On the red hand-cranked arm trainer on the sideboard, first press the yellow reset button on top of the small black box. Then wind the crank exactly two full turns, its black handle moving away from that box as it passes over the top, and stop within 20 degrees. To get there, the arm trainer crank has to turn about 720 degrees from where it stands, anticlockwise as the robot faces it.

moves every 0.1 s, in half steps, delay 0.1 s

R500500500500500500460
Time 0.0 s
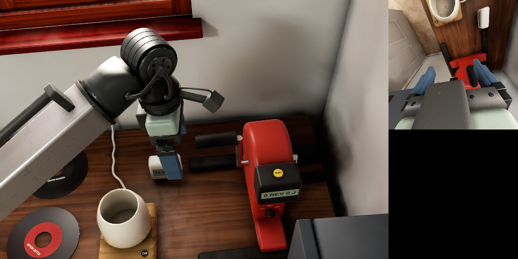C551 R480665369509599494504506600094e455616360

R504496500502510498460
R510488497506528495460
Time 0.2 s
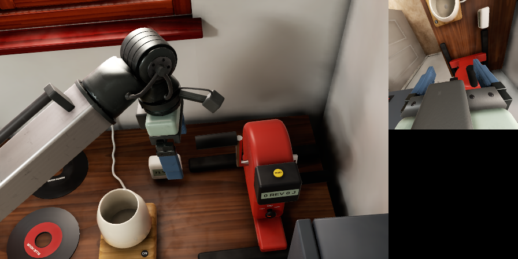C551 R480665369509599494507505600088e455616360

R522482496509550493460
R534478495513568491460
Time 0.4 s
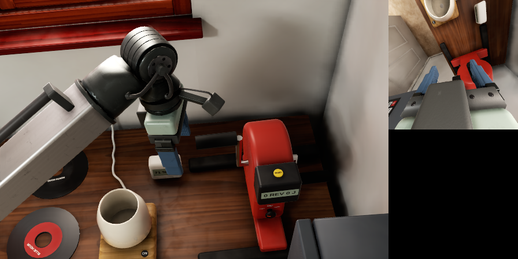C551 R482663369511599496525501597070e457614358

R540482496517576490460
R544488495519580490460
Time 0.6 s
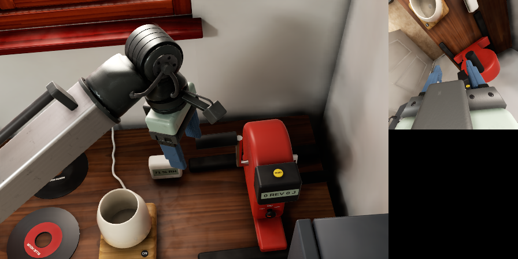C551 R487661368514599499551494586054e459612356

R546494495519580490460
R548498493519582492460
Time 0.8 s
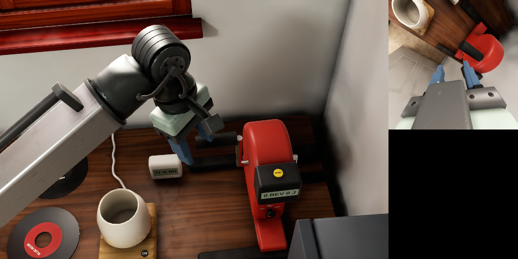C551 R492660368517599501574486566039e462612355

R548500493521582494461
R548502495523580494500
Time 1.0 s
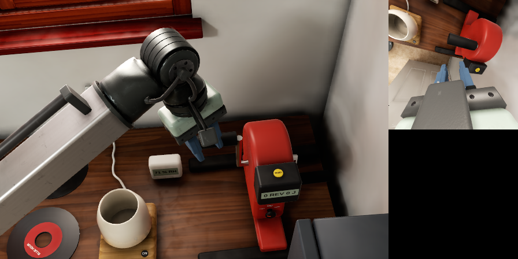C551 R497660367520598503590480540021e465612353

R548504495526580495500
R546506495528580497500
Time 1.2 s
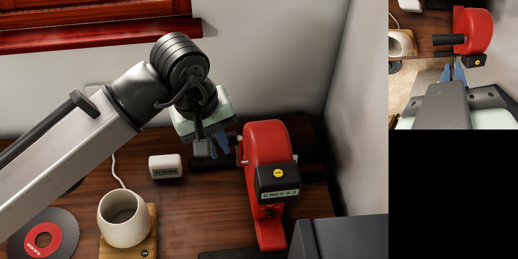C551 R502660367523597506597476510003e468613352

R548508495528582497500
R546508495528580499500
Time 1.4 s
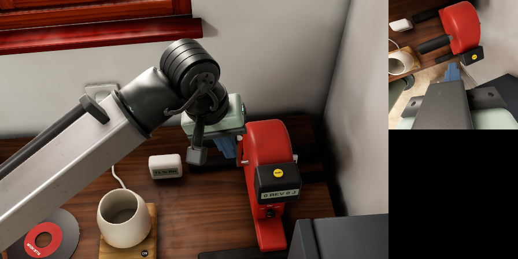C551 R507661366526596509594476478000e471614350

R546508495530578499500
R548508495532580501500
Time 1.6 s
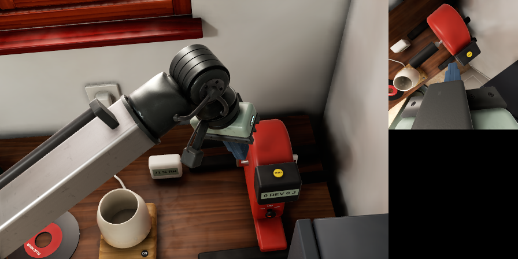C551 R512662366529595511584480449000e474615348

R548508495534578500500
R548506495534576502500
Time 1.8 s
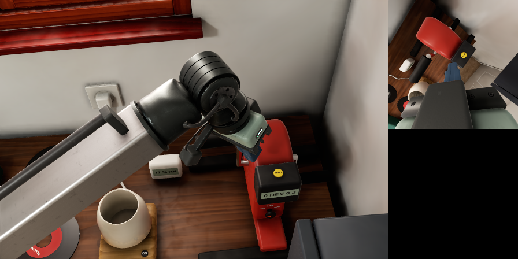C551 R517663365533594514565488425000e478617346

R544504497535574504500
R544504497535572504500
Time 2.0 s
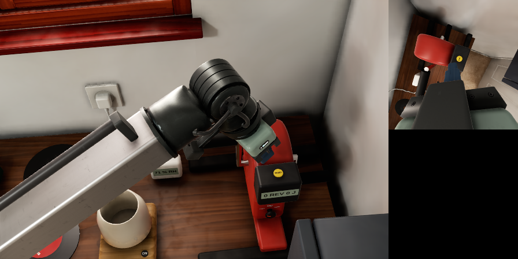C551 R522663365535592516542500409000e481618345

R536504496528560503500
R526502495521542504500
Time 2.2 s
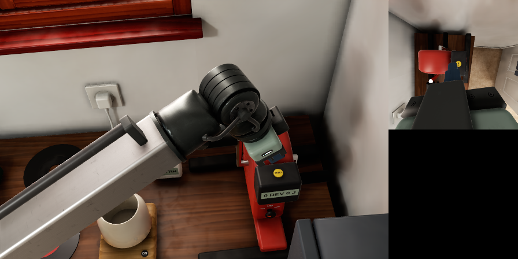C551 R526664364538591518520511403000e483619344

R514500497512524503500
R506500499
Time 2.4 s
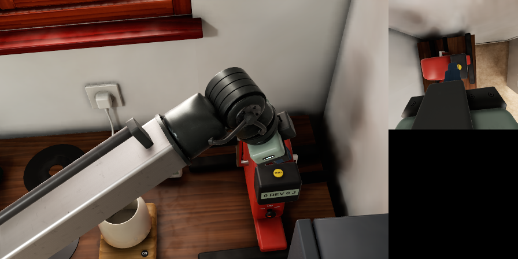C551 R528664364539590519509516402000e485619343

hold
hold
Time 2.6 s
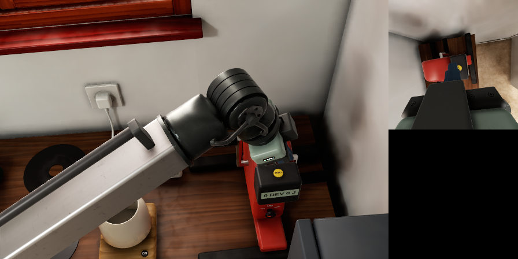C551 R528664364539590519509517402000e485619343

R500502500
R500514500
R500526500
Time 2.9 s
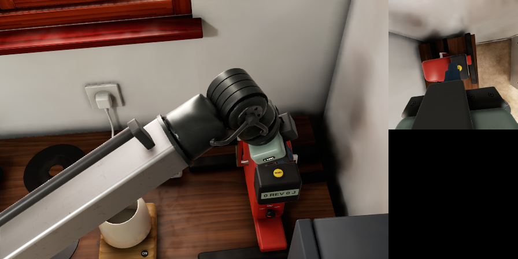C551 R528664364539590519509517402000e485621343

R500532498
R500530498
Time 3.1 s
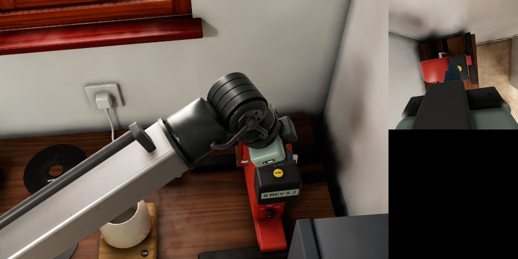C551 R528668364539590519509517402000e484624343

R500524500
R500520502
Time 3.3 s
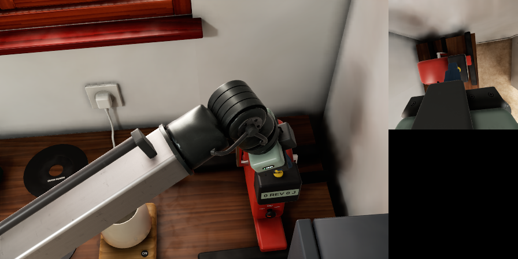C551 R528671364539590519509517402000e484626343

R500518500
R500514500
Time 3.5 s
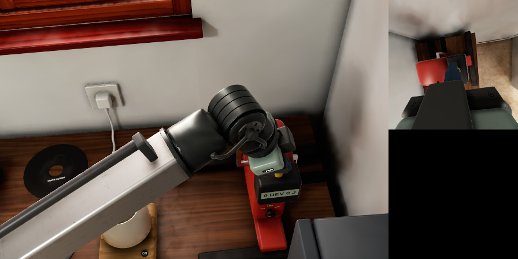C551 R528672364539590519509517402000e484628343

R500512500500500500500
hold
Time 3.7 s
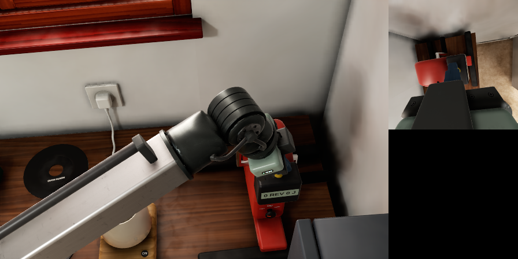C551 R528673364539590519509517402000e484628343

R500512500
hold
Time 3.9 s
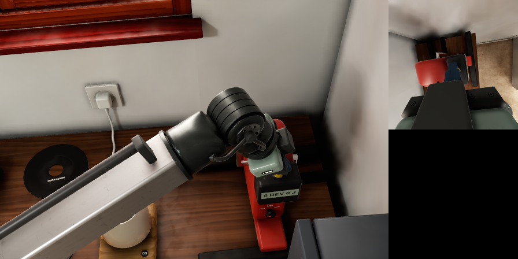C551 R528673364540590519509517402000e484628343

R498510500
R492494503
R479474510502500502540
R450460523502500504540
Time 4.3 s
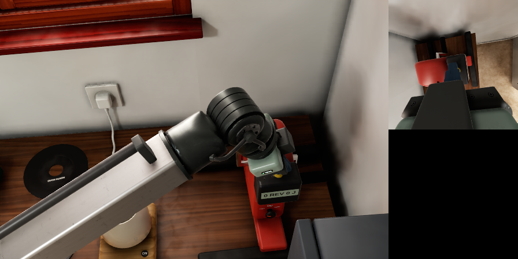C551 R527671364539590519509517402000e482626343

R427458532502500504540
R412464539502500502540
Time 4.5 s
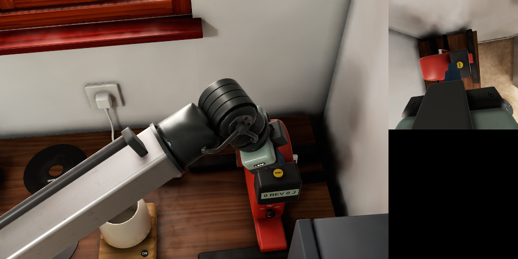C551 R521667367538590520509518402000e476621346

R408480542502500502540
R412492541502500502540
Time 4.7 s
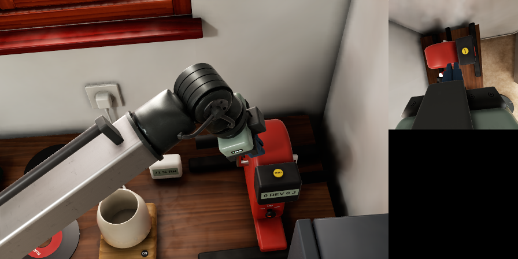C551 R511663372538590521509519402014e467619349

R416502539504500504540
R439512528
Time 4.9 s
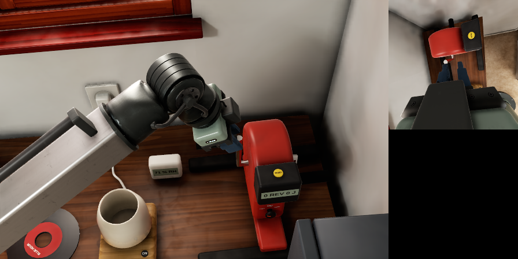C551 R502663376537590522509520402032e458619352

R462516520
R485510508
